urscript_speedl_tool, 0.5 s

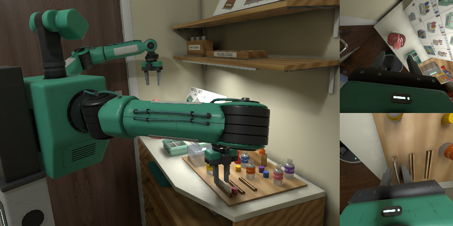R 159 501 919, -1 100 -1, 95 1 32, 30. L -107 218 1557, 1 100 0, 90 -1 -44, 64. Base. Camera 1347, -2 25 97, 100 6 0

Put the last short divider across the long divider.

speedl(in_tool([0.000, 0.001, 0.000, 0.00, 0.00, 0.00]), a=5) # right
rq_move(255) # right
speedl(in_tool([0.000, 0.000, 0.000, 0.00, 0.00, 0.00]), a=5) # left
rq_move(107) # left
set_base([0.000, 0.000, 0.000])
